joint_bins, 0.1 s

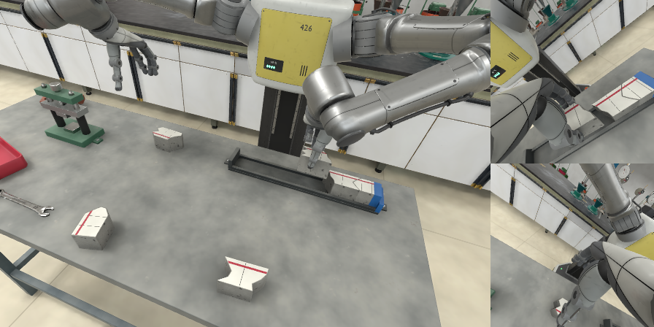R joints 84 81 -80 96 -55 115 39, 448 -366 209, 0 0 -100, -100 6 0, 104, tips 9 -10 133, 25 112 135, 7 113 135, -11 113 131. L joints 98 59 -105 107 -52 80 54, 438 170 104, 10 0 -99, 99 0 10, 43, tips 13 -16 134, 26 -76 135, 7 -76 135, -11 -47 60. Torso joints 622. Base. Camera 1003 157 520, -72 -22 -65, -35 93 7

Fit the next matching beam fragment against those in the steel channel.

128 128 128 128 128 128 128 255 128 128 128 128 128 128 128 128 128 128 128 128 126 128 127 128 126 126 128 70 128 128 128 128 128 128 128 128 128 128 128 128 128 128 128 128
